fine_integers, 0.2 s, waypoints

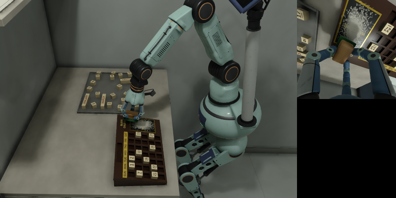R 431 169 102, 17 -1 -99, 14 99 1, 39, tips 0 -36 149, 20 11 146, -20 12 146. Base. Camera 443 1186 960, -7 -80 -60, -100 7 2
43077,16884,10190,2082,29653,1,3885,0,-3630,14891,2024,1124,14644,-1967,1158,14607,0,0,0

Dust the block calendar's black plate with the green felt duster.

41740,19640,10193,776,29607,30,2426,0,-2978,14743,2060,714,14587,-1900,632,14510,-6,19,-1
